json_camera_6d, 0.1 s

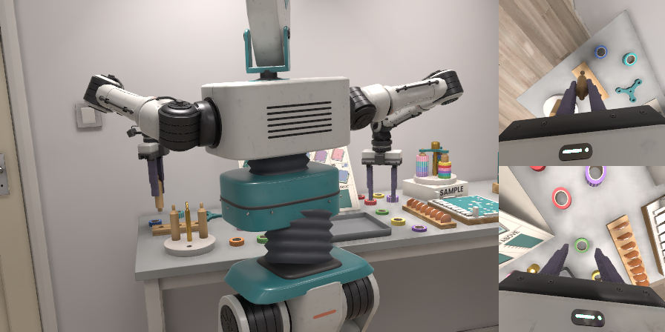R 465 109 1710, 6 98 18, 89 3 -45, 66. L -302 83 1609, 5 98 19, 29 -20 94, 26. Base. Camera 509, -5 -98 -19
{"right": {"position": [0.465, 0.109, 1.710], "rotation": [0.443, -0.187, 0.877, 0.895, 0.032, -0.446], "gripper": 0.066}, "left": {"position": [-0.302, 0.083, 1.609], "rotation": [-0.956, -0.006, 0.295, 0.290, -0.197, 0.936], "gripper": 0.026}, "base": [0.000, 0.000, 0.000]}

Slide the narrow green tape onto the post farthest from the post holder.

{"right": {"position": [0.465, 0.109, 1.711], "rotation": [0.443, -0.187, 0.877, 0.895, 0.032, -0.446], "gripper": 0.066}, "left": {"position": [-0.302, 0.050, 1.591], "rotation": [-0.989, 0.024, 0.145, 0.137, -0.196, 0.971], "gripper": 0.014}, "base": [0.000, 0.000, 0.000]}
